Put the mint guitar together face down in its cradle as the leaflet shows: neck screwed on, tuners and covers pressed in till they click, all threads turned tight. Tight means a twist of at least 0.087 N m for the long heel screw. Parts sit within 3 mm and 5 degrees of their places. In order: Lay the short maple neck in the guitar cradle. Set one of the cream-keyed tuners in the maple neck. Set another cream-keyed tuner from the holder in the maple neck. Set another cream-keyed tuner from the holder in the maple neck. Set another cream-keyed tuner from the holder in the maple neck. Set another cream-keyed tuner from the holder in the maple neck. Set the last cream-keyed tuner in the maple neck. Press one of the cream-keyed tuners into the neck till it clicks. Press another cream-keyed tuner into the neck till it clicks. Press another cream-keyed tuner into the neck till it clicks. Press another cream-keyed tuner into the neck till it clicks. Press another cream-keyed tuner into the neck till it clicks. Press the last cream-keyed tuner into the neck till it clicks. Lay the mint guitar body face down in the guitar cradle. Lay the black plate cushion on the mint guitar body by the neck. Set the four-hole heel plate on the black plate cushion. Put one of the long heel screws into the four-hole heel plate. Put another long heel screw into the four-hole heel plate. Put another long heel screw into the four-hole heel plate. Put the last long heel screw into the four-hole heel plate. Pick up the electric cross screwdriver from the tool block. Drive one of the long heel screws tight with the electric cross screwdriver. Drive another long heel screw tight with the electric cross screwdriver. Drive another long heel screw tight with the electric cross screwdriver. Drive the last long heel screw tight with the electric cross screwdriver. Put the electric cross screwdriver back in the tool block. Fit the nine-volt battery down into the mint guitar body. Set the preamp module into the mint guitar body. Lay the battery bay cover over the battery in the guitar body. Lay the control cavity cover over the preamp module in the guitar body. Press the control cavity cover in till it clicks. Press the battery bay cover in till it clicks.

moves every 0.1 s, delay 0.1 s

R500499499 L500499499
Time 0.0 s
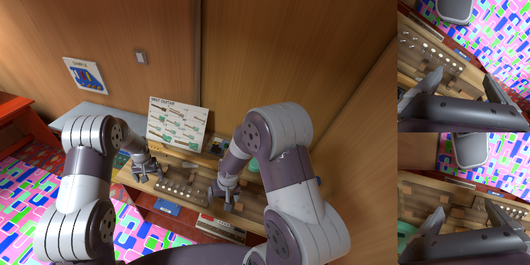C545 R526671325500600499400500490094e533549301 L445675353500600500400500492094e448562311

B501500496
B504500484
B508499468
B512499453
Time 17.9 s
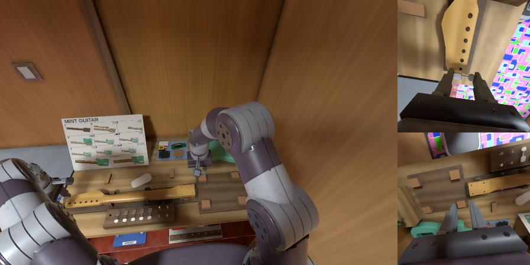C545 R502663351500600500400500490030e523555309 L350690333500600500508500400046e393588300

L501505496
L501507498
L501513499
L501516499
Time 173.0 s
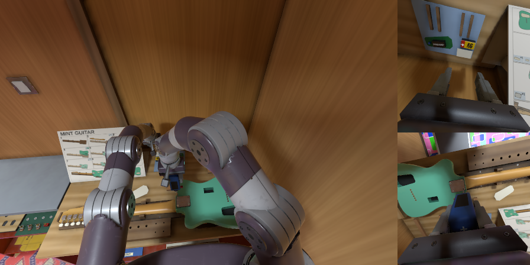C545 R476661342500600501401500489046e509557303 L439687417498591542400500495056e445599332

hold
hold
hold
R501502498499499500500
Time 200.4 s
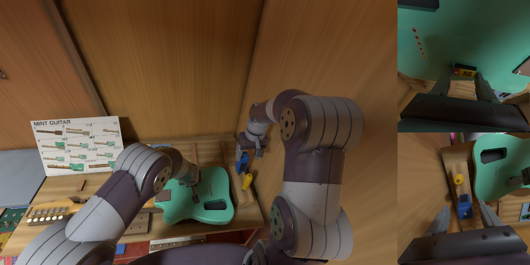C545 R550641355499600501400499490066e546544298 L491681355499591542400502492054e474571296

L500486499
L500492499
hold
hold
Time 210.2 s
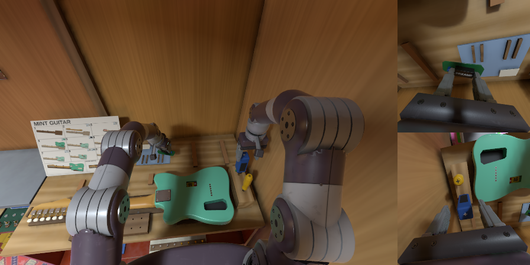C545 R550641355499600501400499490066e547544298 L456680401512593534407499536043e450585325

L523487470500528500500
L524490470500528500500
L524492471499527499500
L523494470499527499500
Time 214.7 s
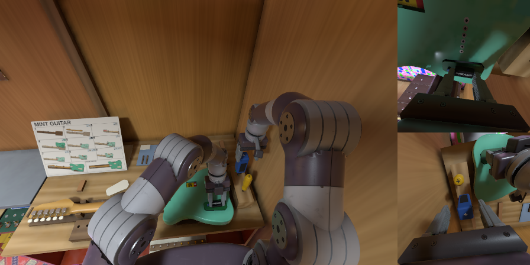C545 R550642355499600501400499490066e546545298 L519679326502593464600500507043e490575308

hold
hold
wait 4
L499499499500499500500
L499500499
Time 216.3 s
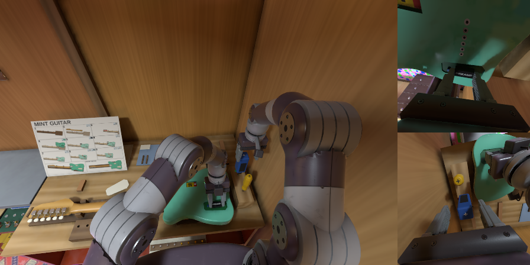C545 R550642355499600501400499490066e546545298 L519681326503593464600500508043e490576308

L499504499
L499510499
L499512499
L499511499501501499500
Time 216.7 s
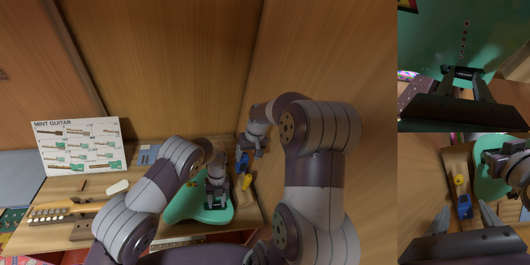C545 R550642355499600501400499490066e546545298 L519684326503593464600501508043e490578309

L499507499
L499502499500500500500
hold
hold
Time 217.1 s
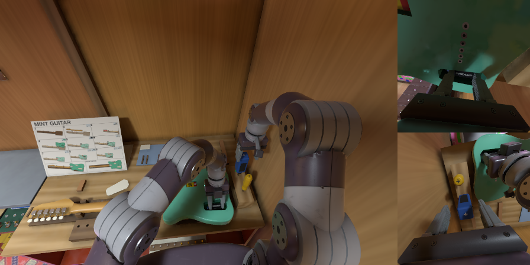C545 R550642355499600501400499490066e546545298 L519686327502593464600500508043e491580310

L499500499500500500510
L499500499500500500507
hold
hold
hold
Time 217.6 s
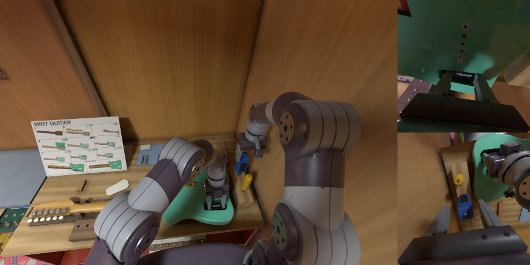C545 R550642355499600501400499490066e546545298 L519686327502593464600500508050e491580310

hold
L499498499
L499492499
L499486499
L499484499
L498486500500499499500
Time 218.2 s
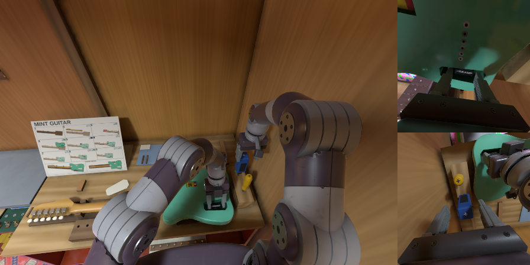C545 R550642355499600501400499490066e546545297 L519684326502593464600500508050e490578309

L492490506500494499500
L485492513500487500500
L478493520499480500500
L472493526499475500500
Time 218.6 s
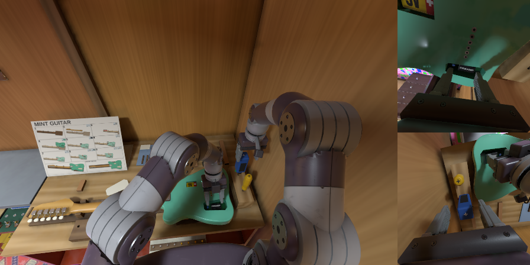C545 R550642356499600501400499490066e546545298 L516679330506593465599500517050e486575310

L468494529500473500500
L468494530500472500500
L468494530500472500500
L468494530500472500500
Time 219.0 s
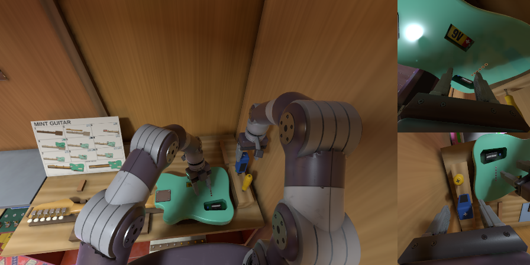C545 R550642355499600501400499490066e546545297 L504677342520593469584500554050e474573314

L468496530500472499500
L467498531500472499500
L467499531500472499500
L468500530500472499500
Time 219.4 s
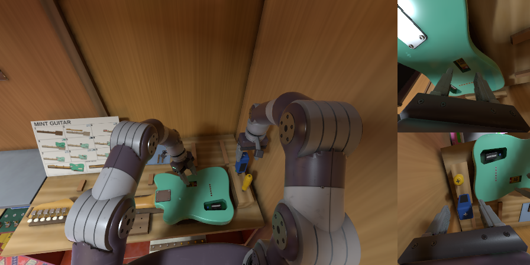C545 R550641355499600501400499490066e546545297 L490675356532592480554499584050e462573318

L468500530500472499500
L468500530500472499500
L468500530500472499500
L468501530500472499500
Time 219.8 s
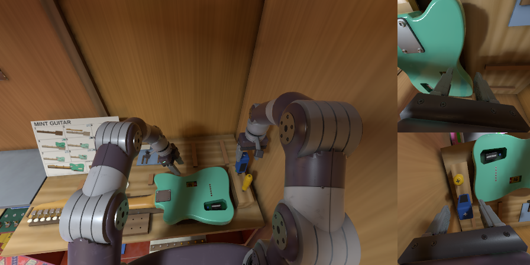C545 R550641355499600501400499490066e547545297 L476675369540592495515499599050e452575321

L468500531501472499500
L469500530501472498500
L468500531501472498500
L468502530501472498500
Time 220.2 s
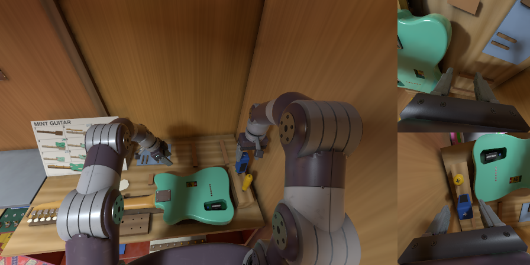C545 R550641355499600501400499490066e547545297 L462676383541591512473500596050e444578323

L468503530502472498500
L469504530502472499500
L469506530502472499500
L469507531503472499500
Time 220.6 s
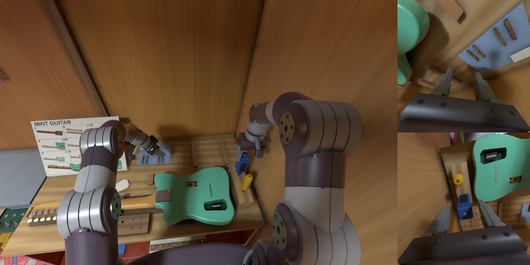C545 R550641355499600501400500490066e547545297 L448677396535589529436500577050e438583325

L469509530503472499500
L469511530504471499500
L469512531504471499500
L469511531504472500500
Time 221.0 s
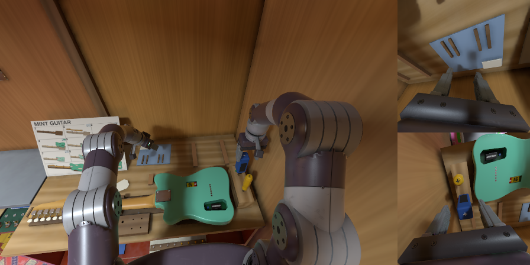C545 R550641355499600501400500490066e547545297 L435682410521587544410500543050e435592328

L471511529504474500500
L474511525504476500500
L482511518503483500500
L490510511502490501500
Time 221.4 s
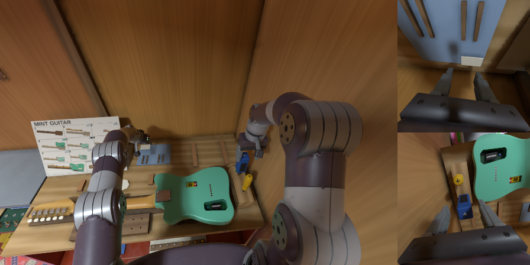C545 R550641355499600501400500490066e547545297 L422687422503585553400500505050e434605331

L496506505501495501500
hold
L501499499
hold
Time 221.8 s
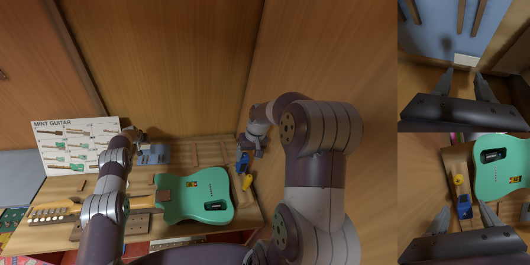C545 R550641355499600501400500490066e547545297 L419690426497584554400500495050e434613332

hold
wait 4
L501499499
hold
hold
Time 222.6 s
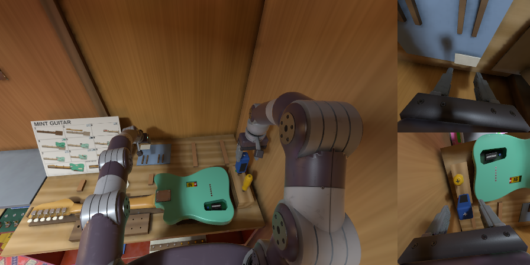C545 R550641355499600501400500490066e547545297 L419690426497584554400500495050e434613332

hold
L500499498500500500518
hold
hold
hold
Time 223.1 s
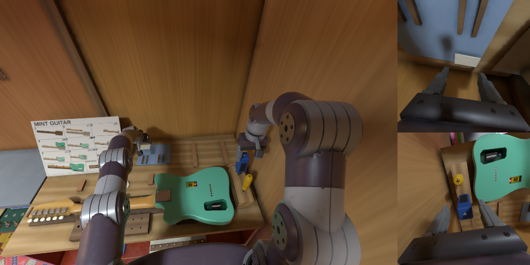C545 R550641355499600501400500490066e547545297 L419690426497584554400500495068e434613332

L500502498
L499509498501500500500
L499515498
L499517498
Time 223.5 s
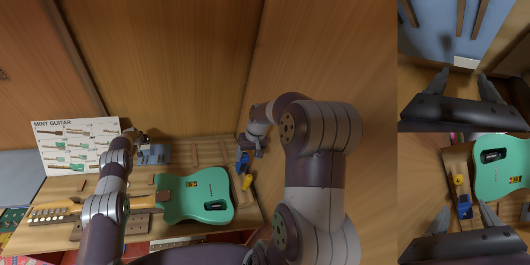C545 R550641355499600501400500490066e547545297 L419693425497584555400500495068e434615332

L500513499
hold
hold
hold
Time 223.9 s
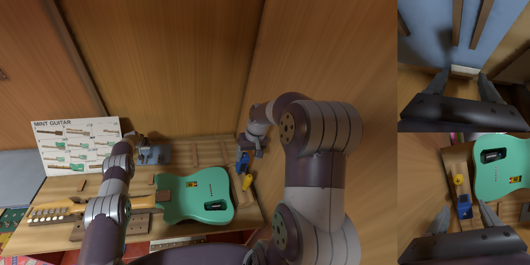C545 R550641355499600501400500490066e547545297 L419698426497584555400500495068e434621332

L500499498
hold
hold
hold
L500499498
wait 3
L500498499500501500483
hold
hold
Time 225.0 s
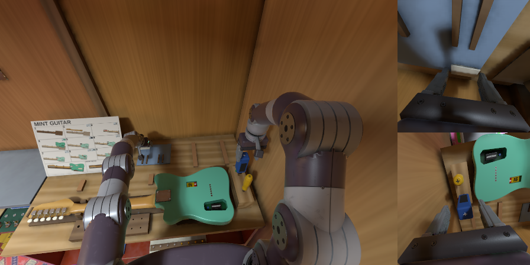C545 R550641355499600501400500490066e547545297 L418698425497584555400500495068e434621332

hold
hold
L500499498500499500492
L501492497499499500500
L503479496498500500500
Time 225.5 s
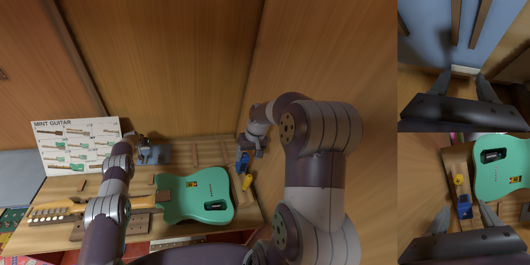C545 R550641355499600501400500490066e547545297 L418698426497584555400500496057e434621332

L507468493494501499500
L513465489489500498500
L519465483485500499500
L525465477484500499500
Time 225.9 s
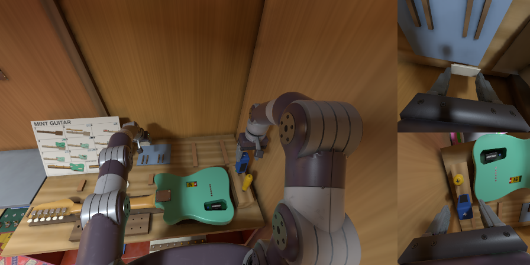C545 R550641355499600501400500490066e547545297 L422685423498589545400501495057e435611332

L532471472486499499500
L538481467491499499500
L541491464495500499500
L541496463
